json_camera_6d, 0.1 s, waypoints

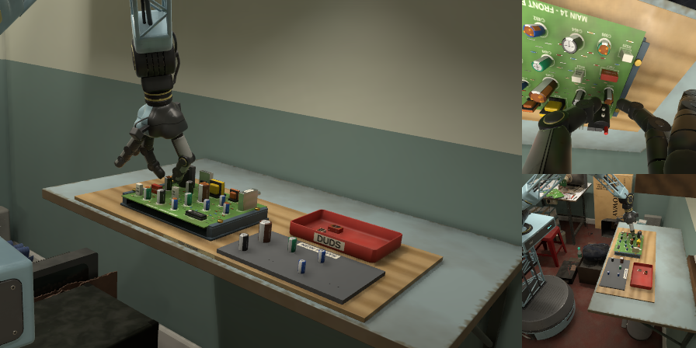R -218 -5 1246, 3 87 49, -88 -22 43, 25, tips 0 -25 175, 30 122 159, 0 23 178, -30 125 157. Base. Camera 1213, 8 -96 -26
{"arm": {"position": [-0.218, -0.005, 1.246], "rotation": [-0.481, 0.441, -0.757, -0.876, -0.217, 0.430], "gripper": 0.025, "thumb": [0.000, -0.025, 0.175], "index": [0.030, 0.122, 0.159], "middle": [0.000, 0.023, 0.178], "ring": [-0.030, 0.125, 0.157]}, "base": [0.000, 0.000, 0.000]}

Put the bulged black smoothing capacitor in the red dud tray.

{"arm": {"position": [-0.218, 0.003, 1.248], "rotation": [-0.486, 0.440, -0.755, -0.874, -0.217, 0.435], "gripper": 0.016, "thumb": [0.000, -0.021, 0.176], "index": [0.030, 0.125, 0.157], "middle": [0.000, 0.019, 0.178], "ring": [-0.030, 0.124, 0.157]}, "base": [0.001, 0.000, 0.000]}
